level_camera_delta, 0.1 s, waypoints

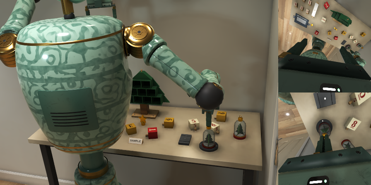R 251 707 1231, 0 100 2, 31 -1 95, 4. L -197 275 1493, 0 100 0, 100 0 -5, 110. Base. Camera 1633, -3 40 92, 100 8 0

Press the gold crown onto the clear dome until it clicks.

R500522500499500501496 L503501502500500500500 B500500500
